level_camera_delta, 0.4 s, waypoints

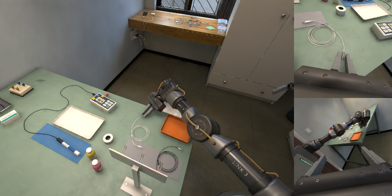R 632 449 447, -92 22 -31, -22 34 91, 110. L -2 660 509, -65 67 -37, -49 0 87, 13. Camera 675, 1 72 69, 100 -2 0

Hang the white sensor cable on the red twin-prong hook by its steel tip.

R500500500 L500500500500500500487
